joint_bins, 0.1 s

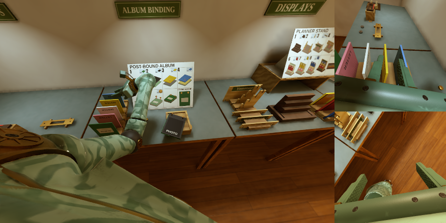R joints 53 120 -22 132 -99 93 11, 305 -433 421, 42 -10 -90, -21 -98 1, 110. L joints 35 1 14 86 54 134 16, 422 497 192, -34 84 -43, 94 35 -5, 31. Torso joints 416. Base. Head 26 49. Camera 112 34 590, 59 28 -75, 43 -90 0

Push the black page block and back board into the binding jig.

128 128 128 128 128 128 128 255 120 130 120 134 131 121 127 71 128 128 128 128 128 128
